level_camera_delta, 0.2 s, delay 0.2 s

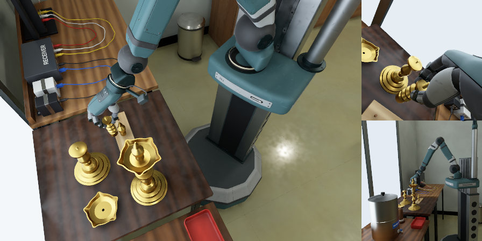R -221 625 412, -2 100 1, -91 -2 -40, 14, tips 15 34 124, 21 62 125, 4 63 125. Base. Camera 855, 1 83 56, 100 -1 0

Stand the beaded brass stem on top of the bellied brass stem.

R421463451505487508486t501510497i500493498m500496499 B500500500
